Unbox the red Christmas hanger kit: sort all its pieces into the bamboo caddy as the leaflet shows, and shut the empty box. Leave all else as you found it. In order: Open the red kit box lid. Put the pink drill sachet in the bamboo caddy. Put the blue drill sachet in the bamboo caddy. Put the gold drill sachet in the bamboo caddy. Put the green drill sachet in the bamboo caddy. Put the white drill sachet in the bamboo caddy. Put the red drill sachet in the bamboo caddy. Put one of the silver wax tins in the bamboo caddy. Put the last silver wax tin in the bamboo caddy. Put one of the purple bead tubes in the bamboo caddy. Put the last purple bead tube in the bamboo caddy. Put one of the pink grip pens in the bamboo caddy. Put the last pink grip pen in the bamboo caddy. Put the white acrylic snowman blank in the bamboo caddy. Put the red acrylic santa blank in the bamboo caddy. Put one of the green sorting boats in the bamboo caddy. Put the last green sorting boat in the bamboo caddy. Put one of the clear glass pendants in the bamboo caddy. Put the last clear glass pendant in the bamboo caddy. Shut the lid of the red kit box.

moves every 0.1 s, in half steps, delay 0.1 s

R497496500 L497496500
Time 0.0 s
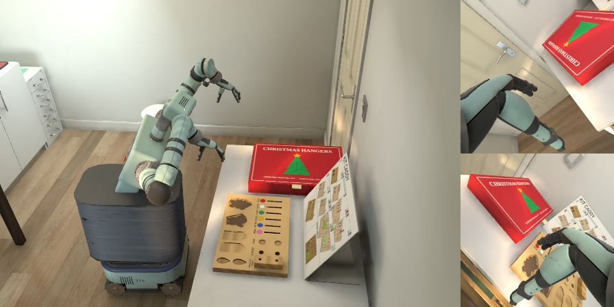C536 R468767605500600500600500497081t513490603i518589604m503590605e422756543 L486754705500600500400500503081t513510603i518411604m503410605e447747769

R497492500 L496492501
R496484501e501488501 L493482501e492484500
R493472501500500497500e496474501 L492470500500500497500e482466501
R490460501e489462500 L492460500e479454501
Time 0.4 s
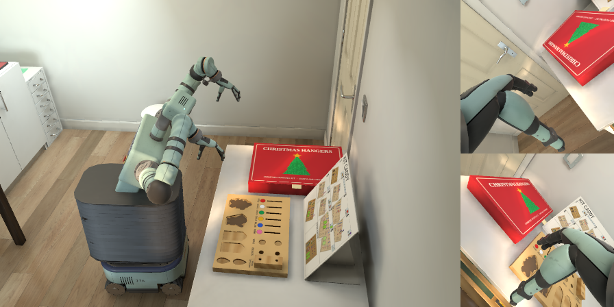C536 R468764605500600500600500497081t513490603i518589604m503590605e422755543 L486752705500600500400500503081t513510603i518411604m503410605e445745769

R492454500e487454501 L493456501e480450500
R496448501e489448503 L496448501e482446498
R499446501e490446504 L497446500e482444495
R500452500e486448503 L497452500e484450498
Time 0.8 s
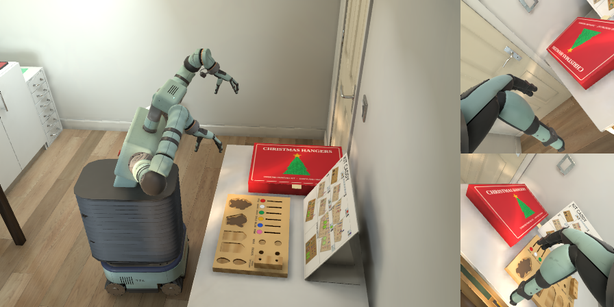C536 R466753605501600500600499497081t513490603i518589604m503590605e419745544 L485741705501600500400501503081t513510603i518411604m503410605e440733769

R499458501499500499500e484452501 L499460501e486454500
R499460501e487454501 L499460501e486456500
R499462501e487456501 L499460501e487456498
R497462500e487456501 L497462500e490458498
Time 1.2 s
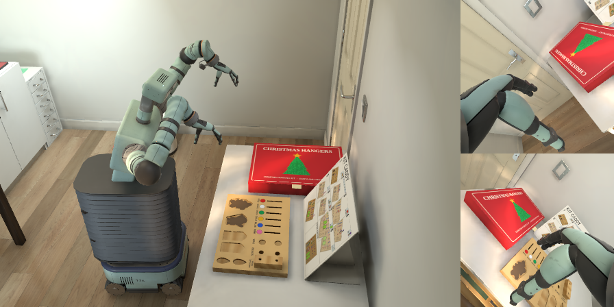C536 R466744605501600500600499497081t513490603i518589604m503590605e415733544 L485732705501600500400501503081t513510603i518411604m503410605e435721768

R497458500e490456501 L497460500e490456498
R500456500e489452503 L499456501e489454497
R500458500e489454503 L499460501e489456497
R499462501e490458501 L500464500e490458498
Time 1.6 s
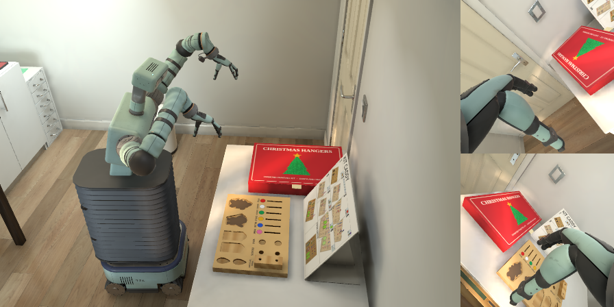C536 R466735605501600500600499497081t513490603i518589604m503590605e412723545 L485723705501600500400501503081t513510603i518411604m503410605e432711768

R499462501e491456503 L500460500e490456496
R500458500e491454503 L500458500e490456496
R500458500e491454503 L499460501e492458497
R499458501e493454504 L499458501e490456496
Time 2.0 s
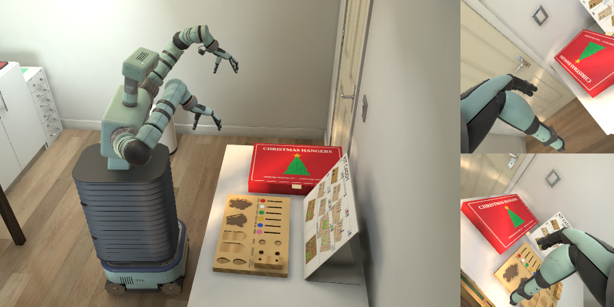C536 R466727605501600500600499497081t513490603i518589604m503590605e409712545 L485714705501600500400501503081t513510603i518411604m503410605e429701767

R499460501e493456504 L499458501e492458494
R500460500500500500500e496458504 L500462500e494460494
R500460500e496458504 L501460501e494458494
R500458500501500501500e494454506 L501458501e493456493
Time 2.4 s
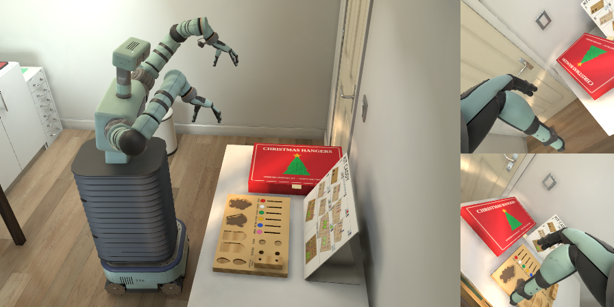C536 R467718605501600500600499497081t513490603i518589604m503590605e407702546 L485706705501600500400501503081t513510603i518411604m503410605e427691766

R500460500e496456504 L500462500e494460494
R501466501e496460504 L500468500500500500500e496462496
R501478501e497468503 L501478501e497470497
R501488501 L501488501e500484497
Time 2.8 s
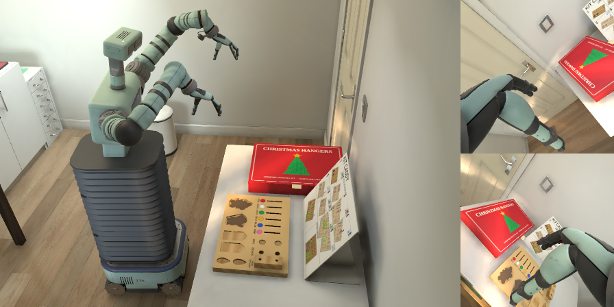C536 R467711605500600500600500497081t513490603i518589604m503590605e406692546 L486699705501600500400501503081t513510603i518411604m503410605e425681765

L500494500499500501500
hold
L499496501
R496494501500500500500
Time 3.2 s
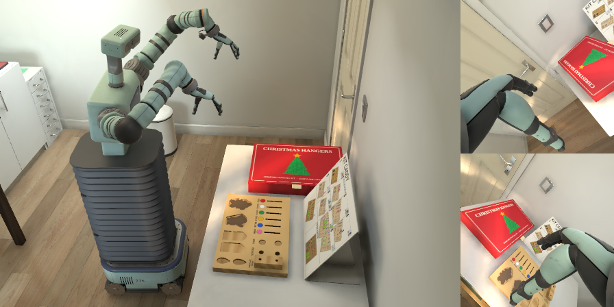C536 R468710605500600500600500497081t513490603i518589604m503590605e405690547 L487698705499600500400499503081t513510603i518411604m503410605e425679765

hold
B500499500
B502495499
B505487498
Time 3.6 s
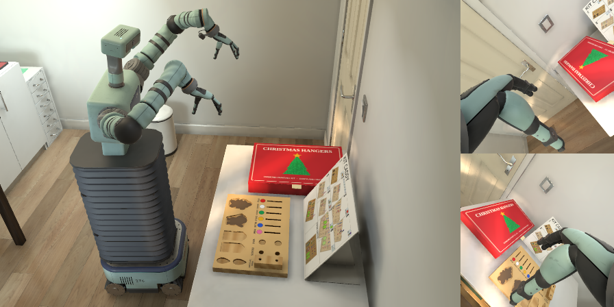C536 R468710605500600500600500497081t513490603i518589604m503590605e405690546 L486698705500600500400500503081t513510603i518411604m503410605e425679765

B508479497
B511473497
B514466496
B516460494
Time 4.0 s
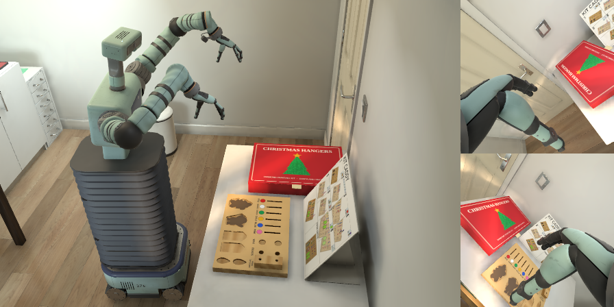C536 R471710594500600500600500496081t513490603i518589604m503590605e407691537 L491698694500600499400500504081t513510603i518411604m503410605e429679756

B517454493
B519449493
B521445493
B523441492
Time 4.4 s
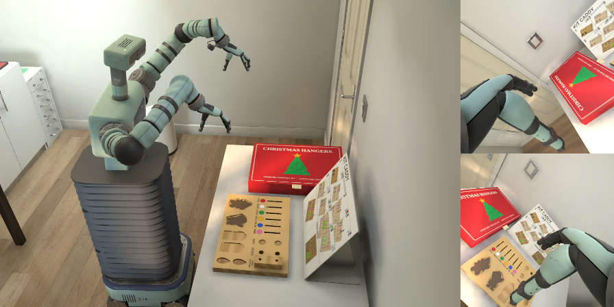C536 R477710571500600500600500494081t513490603i518589604m503590605e412690516 L499698670500600499400500506081t513510603i518411604m503410605e437679734

B524439492
B525437492
B525436491
B524436491
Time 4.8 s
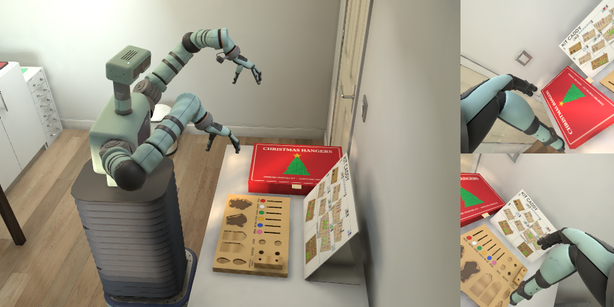C536 R484710543500600500600500492081t513490603i518589604m503590605e418690487 L508698642500600500400500508081t513510603i518411604m503410605e449679705

B524436491
B524438492
L496496501 B523441492
B522444492
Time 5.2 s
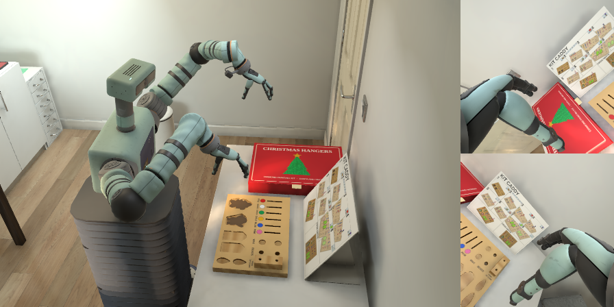C536 R490710506500600501599500489081t513490603i518589604m503590605e423690457 L517698604500600500401500511081t513510603i518411604m503410605e460679674

B520448493
B518453494
B516459494
B514465495
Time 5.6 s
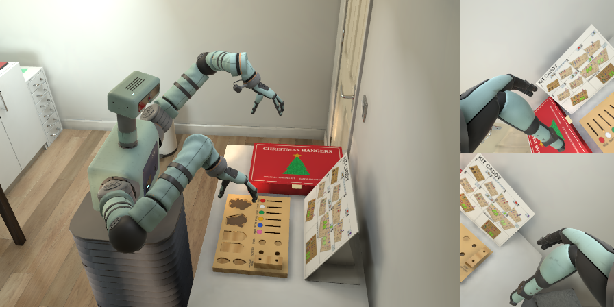C536 R495710481500600501599500487081t513490603i518589604m503590605e427690432 L524698578500600500401500513081t513510603i518411604m503410605e468679648

B511471496
B508478497
B506485498
B503493499
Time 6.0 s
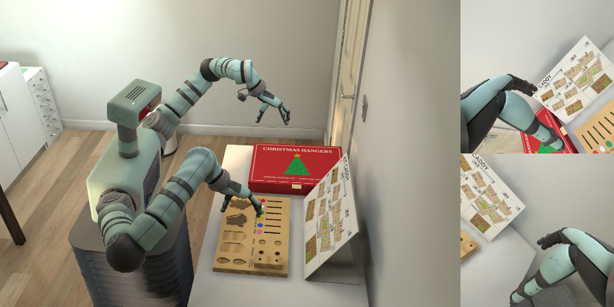C536 R497710467500600501599500486081t513490603i518589604m503590605e428690418 L527698564500600500401500514081t513510603i518411604m503410605e472679633

hold
hold
hold
hold
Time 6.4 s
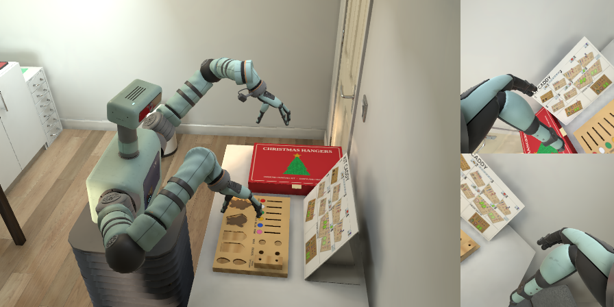C536 R497710467500600500599500485081t513490603i518589604m503590605e429690416 L527698564500600499401500514081t513510603i518411604m503410605e473679631

hold
hold
L506500500501498499500
L524508502503492494500e520514486
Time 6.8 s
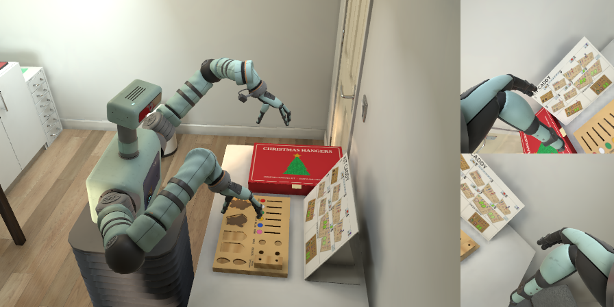C536 R497710466500600500599500485081t513490603i518589604m503590605e429690416 L528698563500600500401500514081t513510603i518411604m503410605e473679631

L550520499504484487500e537528472
L575534497507476482500e549544464
L593550496509470478500e557562456
L603564497508464473500e562586452
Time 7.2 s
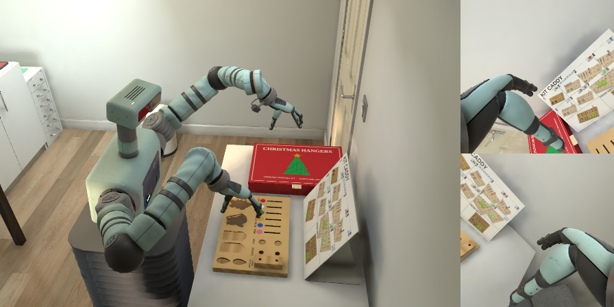C536 R497710467500600500599500485081t513490603i518589604m503590605e429690416 L539703563507600504400507503081t513510603i518411604m503410605e480685625

Re504502501 L606584503506456469500e563610444
L600604514503450466500e556630440
L584624527502446468500e541650444
L563644542502442468500e522666445
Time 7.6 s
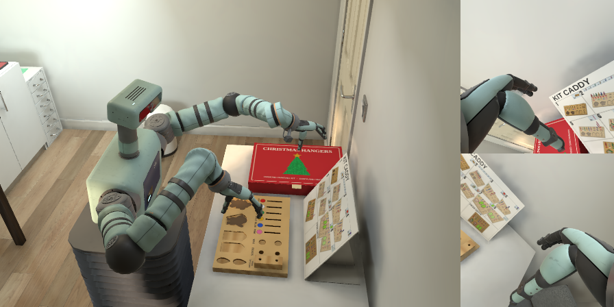C536 R497710467500600500599500485081t513490603i518589604m503590605e429690416 L565725565527595515411530467081t513510603i518411604m503410605e493707613

L536660554505438470500e501668446
L506666564510438476500e480662447
L478664566516442479500e463650453
L455652563520448483500e453630460
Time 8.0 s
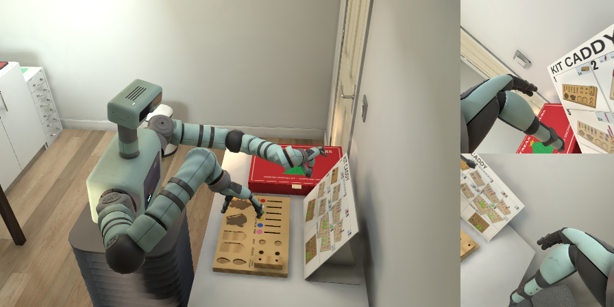C536 R497710467500600500599500485081t513490603i518589604m503590605e428690415 L572760577533588534441547434081t513510603i518411604m503410605e494743602

L441630554521456488500e448606467
L440604544521466490500e451582472
L450576532517476495500e461556477
L466544519511486497500e476532484
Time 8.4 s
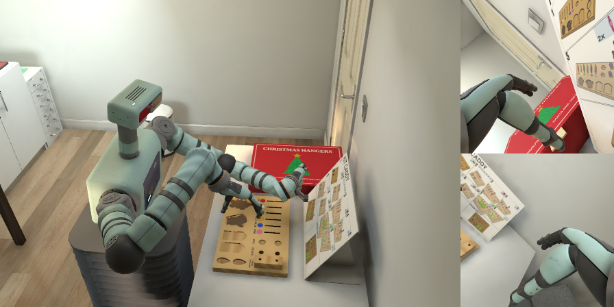C536 R497710467500600500599500485081t513490603i518589604m503590605e429691416 L560787589527579555467561429081t513510603i518411604m503410605e483767596

L483518508
L493504504
hold
hold
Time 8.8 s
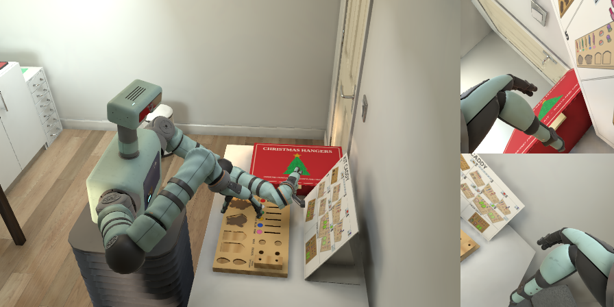C536 R497710467500600500599500485081t513490603i518589604m503590605e429691416 L557791591525577559470564429081t513510603i518411604m503410605e479772594

hold
hold
hold
L497492503
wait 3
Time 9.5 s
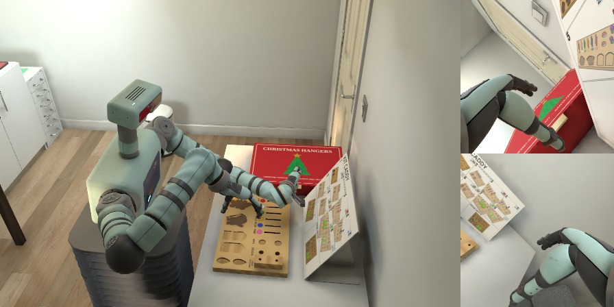C536 R497710467500600500599500485081t513490603i518589604m503590605e429691416 L557790591525577559470564429081t513510603i518411604m503410605e479772594

Lt500495501i500505501m500506500
Lt500489501i500511501m500511500
Lt500489501i500512501m500512500
Lt500488500i500511500m500512500
Lt500489500i500511500m500512500
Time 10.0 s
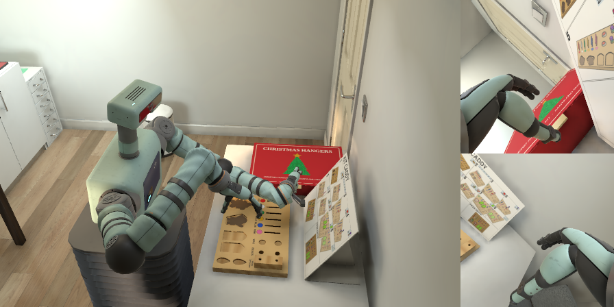C536 R497710467500600500599500485081t513490603i518589604m503590605e429691416 L557790591525577559470564429068t513501605i518421606m503420605e479772594

Lt500489500i500511500m500512500
Lt500496500i500502500m500501500
Lt501482498i500510499m500505499
Lt500497500i500504500m500504500
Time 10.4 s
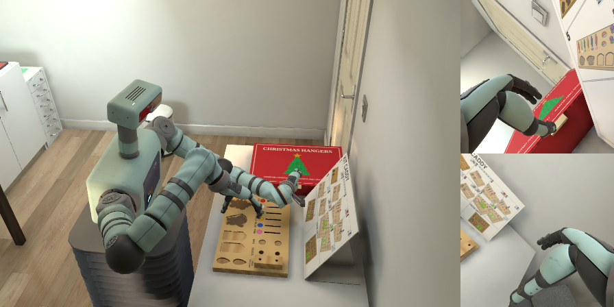C536 R497710467500600500599500485081t513490603i518589604m503590605e429691416 L557790591525577559470564429045t513489605i518432606m503432605e479772594

Lt500499500i500502500m500502500
Li500499500m500502500
Lm500501500
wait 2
R489504483500510500500 L496516507500498500500
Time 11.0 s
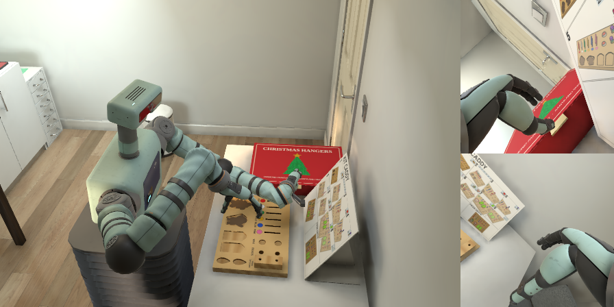C536 R497710467500600500599500485081t513490603i518589604m503590605e429691416 L557790591525577559470564429036t513485605i518437605m504436605e479772594

R479510461500520500500 L496536513
R476518440500528500500 L497544514
R472524425500534500500 L497542517
R469526416500536500500 L500528525
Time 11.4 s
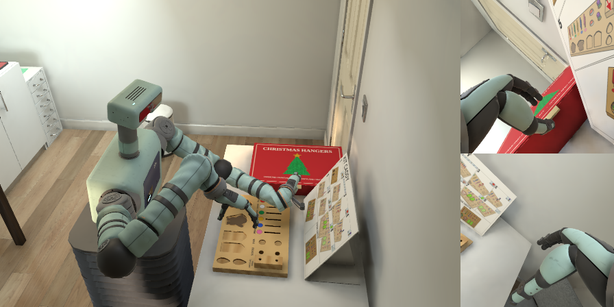C536 R494713458500600501596500472081t513490603i518589604m503590605e422692413 L557797593525577559471564429036t513485605i518437605m504436605e478773594

R469526416499536501500 L502510534500500500500
R470526417499536501500 L502492534
R470526417497538500500 L502472528501502499500
R470524417497538500500 L500442520503504497500e505490531
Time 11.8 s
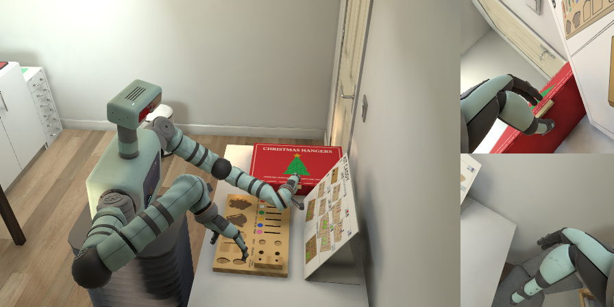C536 R488720439500600501585500447081t513490603i518589604m503590605e408695409 L557801599525576560471565429036t513485605i518437605m504436605e478774598

R470524417499536501500 L498416516504504499500t500499500e508486534
R470526417500536500500 L498404521504504499500e509482533
R470524420499536499500 L500400528506504497500e509480536
R474518436497530500500 L502400534506506497500e512474538
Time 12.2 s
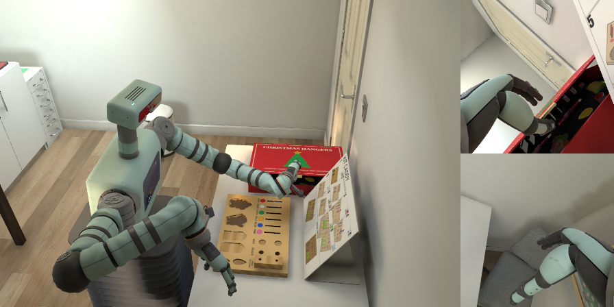C536 R481726420500600501566501425081t513490603i518589604m503590605e397697409 L558784603528575561469567432037t513486605i518437605m504436605e479772606

R482514453499522501500 L504404541506506497500t499499500e513468543
R491506476 L505408551506504497500e513462548
L503412558506504497500
L505416565504506499500
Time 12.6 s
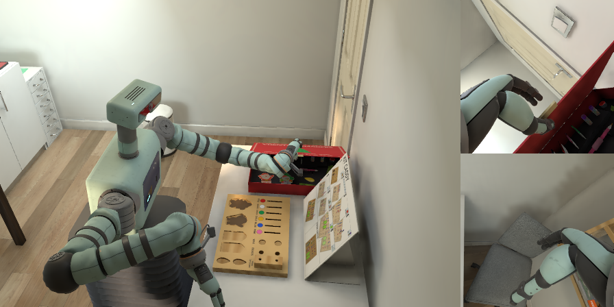C536 R477730409500600501553501415081t513490603i518589604m503590605e393698409 L559763612532571562468570436036t513485605i518437605m504436605e481765616

L506420569503506497500
L507426574503506497500e498446561
L507432579e493440565
L508438586501504499500e486442563
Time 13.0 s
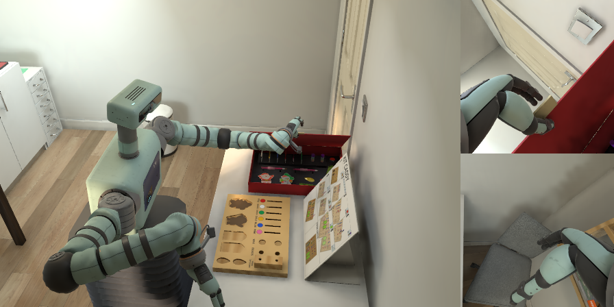C536 R477730409500600500553500415081t513490603i518589604m503590605e393698409 L561746627535569563466572440036t512485605i518437605m504436605e481755629

L510444591501506499500e479446562
L508452595501506499500e474446559
L508460595500506500500e471448553
L508468598500506500500e468454548
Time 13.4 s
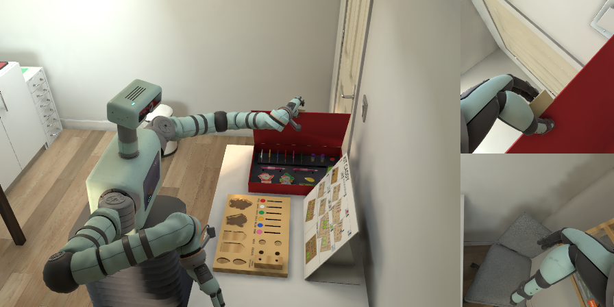C536 R477730409500600500553500415081t513490603i518589604m503590605e393698409 L564735644538569562464573442036t512485605i518437605m504436605e477742643

L508474601500506500500e470458541
R499496501500502500500 L510484602499506501500e471462533
L511492601497506500500e476468526
L511498595497506500500e481476518
